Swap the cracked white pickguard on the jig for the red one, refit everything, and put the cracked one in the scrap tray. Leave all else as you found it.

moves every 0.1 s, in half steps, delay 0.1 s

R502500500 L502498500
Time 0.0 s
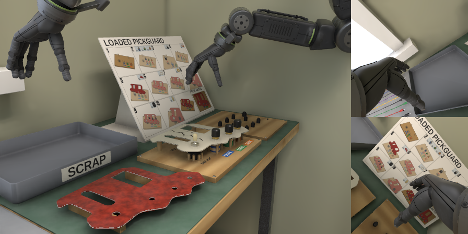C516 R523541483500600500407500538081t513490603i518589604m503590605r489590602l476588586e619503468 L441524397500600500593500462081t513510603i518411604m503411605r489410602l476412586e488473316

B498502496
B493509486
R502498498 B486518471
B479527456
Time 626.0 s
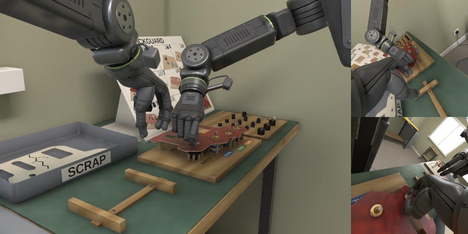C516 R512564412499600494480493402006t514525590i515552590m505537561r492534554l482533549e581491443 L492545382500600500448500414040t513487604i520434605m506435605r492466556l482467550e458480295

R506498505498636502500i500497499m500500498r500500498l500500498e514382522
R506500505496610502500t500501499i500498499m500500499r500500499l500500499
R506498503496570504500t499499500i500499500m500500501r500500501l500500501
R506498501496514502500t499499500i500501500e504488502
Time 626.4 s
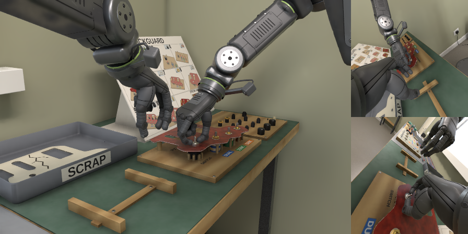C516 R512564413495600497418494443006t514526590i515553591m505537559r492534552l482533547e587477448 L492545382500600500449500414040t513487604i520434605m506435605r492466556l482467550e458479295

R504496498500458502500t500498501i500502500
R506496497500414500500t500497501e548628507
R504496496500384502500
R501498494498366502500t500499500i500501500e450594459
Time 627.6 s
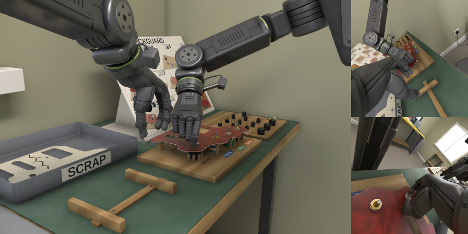C516 R512564412500600493493493400006t514526590i515552590m505537559r492534553l482533548e579492441 L492545382500600500449500414040t513487604i520434605m506435605r492466556l482467550e458479295

R509498507498640502500t501507497i501494498m500500497r500500498e562418543
R506500505496634502500l500500499
R506500505496602504500t500502499i500497499m500500499
R506498503496560504500t500499500i500500499m500500502r500500501l500500501
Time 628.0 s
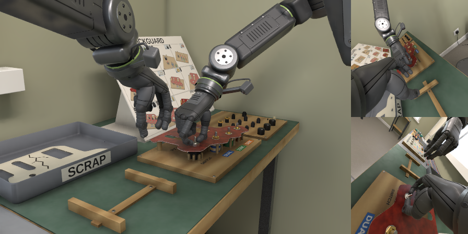C516 R512564413496600496429495430005t515527590i515553591m505537556r492533551l482533546e589481448 L492545382500600500449500414040t513487604i520434605m506435605r492466556l482467550e458479295

R504498498498498502500t500499501i500501500m500500502e517520506
R506496499500442500500t500497501i500502500e549600513
R506496497500398500500i500503500
R503498494500372502500e486618476
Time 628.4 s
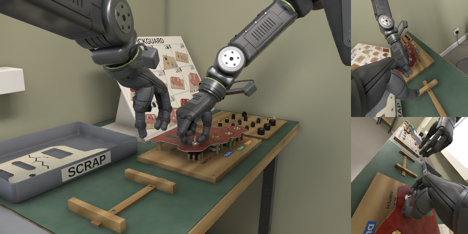C516 R512564412495600496423494436008t514524590i515554591m505537558r492533552l482533547e587476448 L492545382500600500449500414040t513487604i520434605m506435605r492466556l482467550e458479295

R499498492498360502500t500499500m500500501r500500501l500500501
R499498494496354502500t500499500i499501501m500500503r500500502e396546435
R502498496496376502500t500502500i499499501m500500504r500500504l501500503
R504496498496418502500t501504499i500498500r500500502l501500502
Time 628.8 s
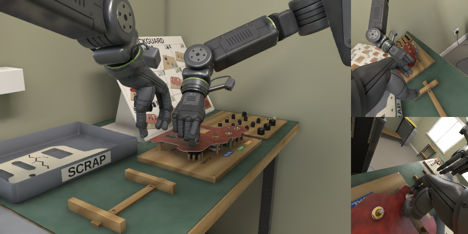C516 R512565412499600494485494401011t514523590i515556591m505536560r492533553l482533548e583492443 L492545382500600500449500414040t513487604i520434605m506435605r492466556l482467550e458479295

R504496498498482500500t501507498i501495498m500500499r500501499l501500500
R502496496500550500500t501509496i502492496m500500497r500500497l500500498e534490524
R504496498502600498500t501509496i501494497
R508496503502630498500t501509496i501494498m500500497r500500498l500500498e595458558
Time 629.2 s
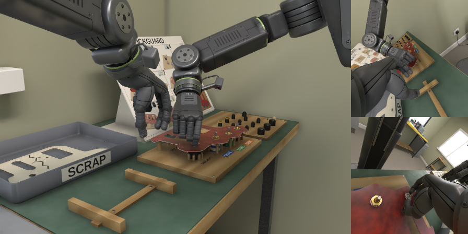C516 R512564412500600493495493400006t514526590i516552590m505536559r492534553l482533548e577493440 L492545382500600500449500414040t513487604i520434605m506435605r492466556l482467550e458479295

R510496505500642500500r500500498l501500498e583436553
R508498505498644502500t501509496m500500497r500500498e533392532
R506498505496626504500t501505498i500496499m500500499r500500499l500500499e477364504 Le497496506
R506498505496586504500t500501500i500499500m500500501r500500501l500500501
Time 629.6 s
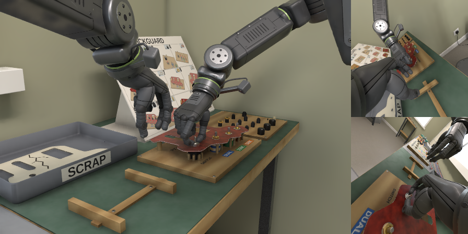C516 R512564413496600497430495429005t514527590i516553590m505537556r492533551l483533546e588484447 L492545382500600500449500414040t513487604i520434605m506435605r492466556l482467550e458479295

R504498502496532502500t500499500i500501500
R504496498498468500500t500498500i500502500l500500501e539566512
R506496497500416500500t500497501
R504496496500382502500t500499500i500502500e511628489
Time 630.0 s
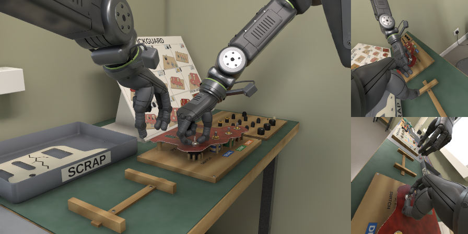C516 R512564412495600496417493444007t514525591i515553590m505536558r492533552l482533547e586474447 L492545381500600500449500414040t513487604i520434605m506435605r492466556l482467550e458479295

R503498494498364502500 Le500506498
R501498494496356502500t500499499m500500502r500500501l500500501
R501498494496362502500t500503500i499498501m500500505r500500504l500500503e392534433
R502498496496400502500t500503499i499499500m500500504
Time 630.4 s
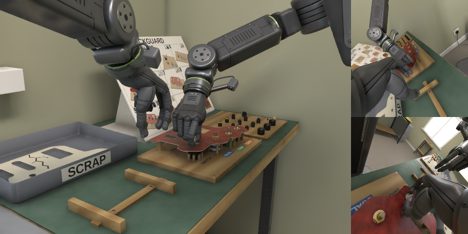C516 R512565412499600494477494403010t514523590i515555590m505536559r492533552l482533548e584491444 L492545382500600500449500414040t513487604i520434605m506435605r492466556l482467550e458479295

R504498498498452502500t501506498i500497499m500500501r500501501l500500501
R504496496500524500500t500500499i500499500m500500501r500501501l500500501
R504496496502582498500t500503499i500497500m500500499r500500499l500500499e562478543
R506496501502622498500m500500498r500500498l500500498
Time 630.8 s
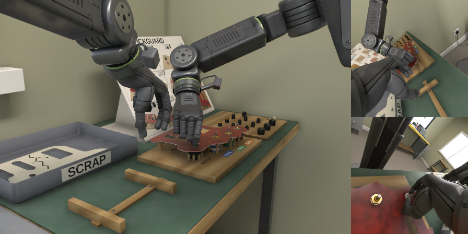C516 R512564412500600492505492400007t514525590i515553590m505536561r492534555l482533550e576493439 L492545382500600500449500414040t513487604i520434605m506435605r492466556l482467550e458479295

R510496505500638500500t501504499i501497499e591444556
R509498507500642500500t501504499i500497499m500500498r500500498l501500498e558416540
R508498505498636502500e495368512 Le498496504
R506498503496602504500t500501500i500498500l500501500e461374490
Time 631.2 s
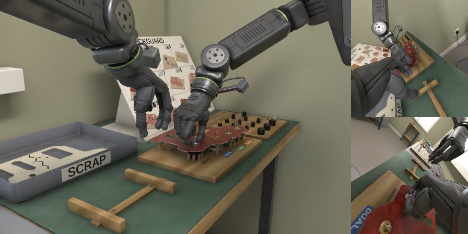C516 R512564413497600496443495418005t514526590i515552591m505536559r492534553l482533548e588485447 L492545382500600500449500414040t513487604i520434605m506435605r492466556l482467550e458479295

R504498498t500499500i500501500m500500501r500500501l499500501 Le500504502
Rt500498500
Rt500497501i500503500
Rt500497500i500503500
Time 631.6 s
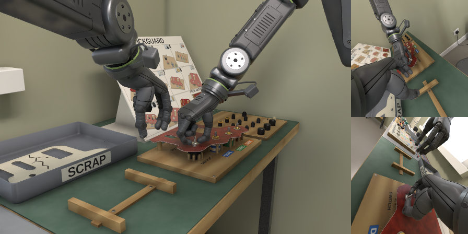C516 R512564412494600496413493451007t513525590i515553591m505536560r492534553l481533548e583470446 L492545382500600500449500414040t513487604i520434605m506435605r492466556l482467550e458479295

Rt500496500i499505500m500500501r500500501
Rm500500502l501500501
R502500498r500500502l501500502
R502500498500496500500t501501501i500499501m500500502
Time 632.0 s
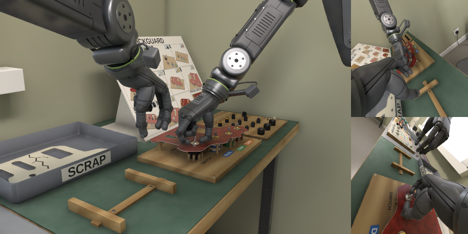C516 R512564413494600496413492451014t513520590i514558591m505536561r492534554l482533549e582469445 L492545382500600500448500414040t513487604i520434605m506435605r492466556l482467550e458479295

R504498498500464500500t501503500i500497500m500500501
R508496505502426500500t501501500i500499500e568624523
R507496507502390500500e540638504
R502496498500370502500e479612474
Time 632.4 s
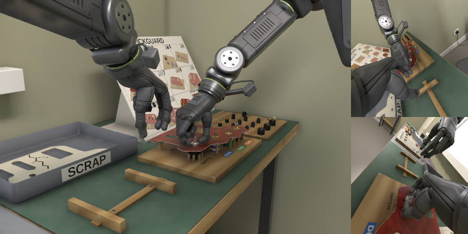C516 R512564412495600496425494434012t514522590i514557591m505536562r492534555l482533550e587477448 L492545382500600500449500414040t513487604i520434605m506435605r492466556l482467550e458479295

R499498492496358502500
R501500492496354502500i500499500e394546433
R504498496496382502500t500504500i500495500e404522440
R504496496
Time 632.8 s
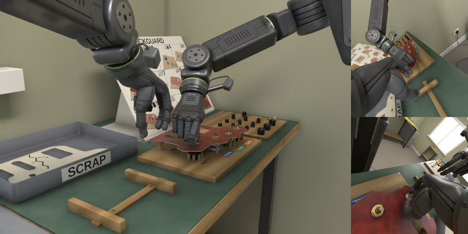C516 R512565412499600493489493401012t515522590i514556591m505536562r492534556l482533550e582492443 L492545382500600500449500414040t513487604i520434605m506435605r492466556l482467550e458479295

R502496496500496500500t500504500i500497500
R502496496502562498500t500499500
R506496501502610498500t500501499i501497499m500500499r499500499l500500499e585474555
R510496505500634500500t500502499m500500498r500500498l500500498
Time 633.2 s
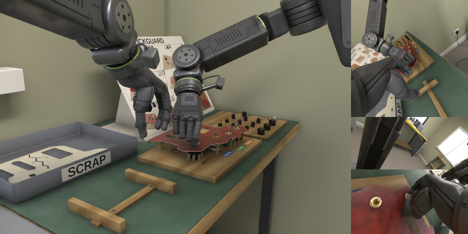C516 R512565412500600493492493401008t514524590i515553592m505536562r492534555l482533550e577492440 L492545382500600500449500414040t513487604i520434605m506435605r492466556l482467550e458479295

R509496509498644502500t501505498i501495498m500500497r500500497e573430548
R506498505498644502500t500504499r500500498e514378522
R505498507496618502500t500501500i500497499m500500499r499500500
R505498507496574504500t500499501i500499500m500500502r500500502l500500501
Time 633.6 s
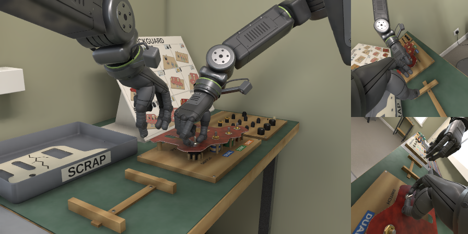C516 R512565412497600496433495426006t515526589i515552591m506536560r492534553l482533548e588482448 L492545382500600500449500414040t513487604i520434605m506435605r492466556l482467550e458479295

R504498500496508502500t500498500i500501500e508502503
R506498501500444502500t500497501i500502500
R506498497500396500500t500497500i500503500e538628504
R504496496500368502500
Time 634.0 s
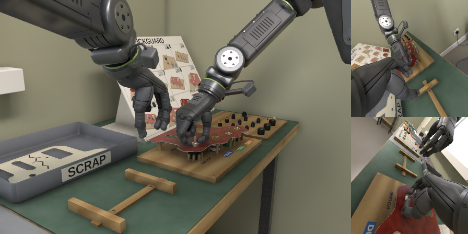C516 R512564412496600495424494436009t514523590i515554592m506536561r492534555l482533549e586475447 L492545382500600500449500414040t513487604i520434605m506435605r492466556l482467550e458479295

R501496494498356502500i500503500e433584453
R499498492496352502500t500500501i499500500m500500501r500500501l500500501
R502498496496378502500t500504501i500497500e402524438
Ri500498500
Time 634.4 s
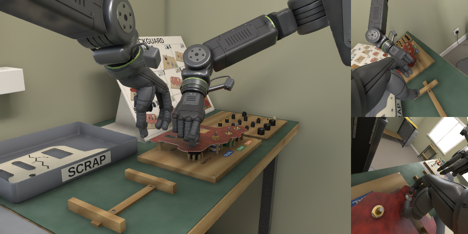C516 R512565412499600494487494401011t515522590i515556592m505536562r492534555l482533550e582491443 L492545382500600500449500414040t513487604i520434605m506435605r492466556l482467550e458479295

R504496498498490500500t500503499i500497499r500500499
R502496496500556500500t501505498i501494498m500500498r500500498l501500498e539486528
R504496498502604498500t500504498i500496498m500500497r500500497
R510496503500632498500i500497499e593458558
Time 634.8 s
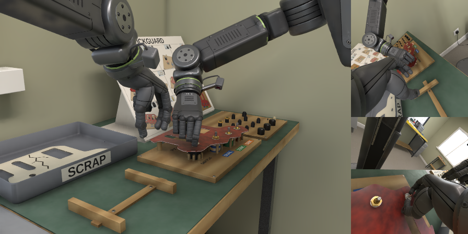C516 R512564412500600492500492400006t515525590i515552591m506536562r492534555l482533550e577492440 L492545382500600500449500414040t513487604i520434605m506435605r492466556l482467550e458479295

R509498507500644500500t501505498i501496499m500500497r500500498l500500498e579428550
R508500505498648502500e518378524
R505500507498622504500t501502499i501497499m500500499e478368500
R507498507496578504500t500499500i499500500m500500502r500500501l500500501
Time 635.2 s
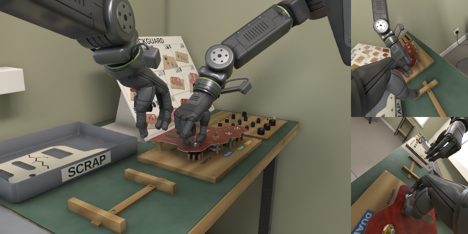C516 R512564412496600497428495431006t514526590i515552591m506536558r492533552l482533547e587482447 L492545382500600500449500414040t513487604i520434605m506435605r492466556l482467550e458479295

R506498501496512502500i499501500m500500502e514502505
R506498499498448500500t500498501i499502500e545590513
R506498497500400500500t500497501i500503500
R503496494498372502500e490618479
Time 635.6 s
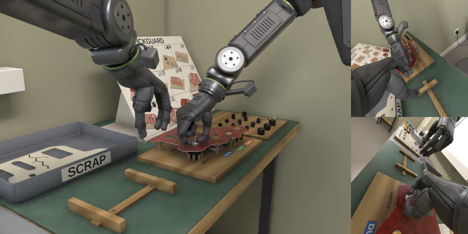C516 R512564412495600496419494441007t514525590i515553591m506536560r492533553l482533548e587475448 L492545381500600500449500414040t513487604i520434605m506435605r492466556l482467550e458479295

R501496494498360502500i500502500m500500501r500500501l500500501
R501498492496354502500m500500502
R502498496496376502500t501502500m500500502r500500502l500500502e402532438
R504498498496416500500t501504499i500497499l500500501
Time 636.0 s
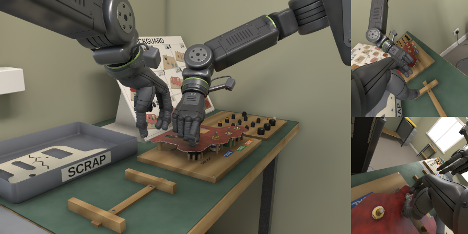C516 R512565412499600494485494401011t514522590i515556591m506536561r492533554l482533549e583491443 L492545382500600500449500414040t513487604i520434605m506435605r492466556l482467550e458479295

R504496498498480500500t501507498i501494498m500500498r500501499l500500499
R502496496500548500500t501508497i502491497m500500497r500500497l501500498
R504494496502600500500i501494498e581482551
R508496503502632500500t501508497i501494498m500500497r500500498l501500498e600460561
